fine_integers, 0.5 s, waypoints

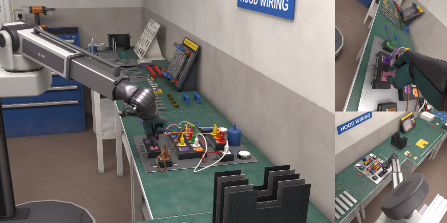R 551 -382 56, 9 -2 -100, 37 93 1, 0, tips 12 40 122, 19 60 122, 7 33 70, -8 29 64, -17 30 57. Base. Camera 382 -1828 678, 14 93 -33, 99 -15 0
55066,-38167,5627,5706,29949,-45,0,1192,3964,12173,1874,6041,12220,687,3276,7004,-775,2882,6420,-1720,3046,5676,0,0,0

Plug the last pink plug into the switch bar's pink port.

55003,-38265,5109,5691,29945,-46,58,1755,6383,10996,1987,3728,11399,685,3273,7028,-802,2896,6324,-1635,3056,5704,-7,6,0
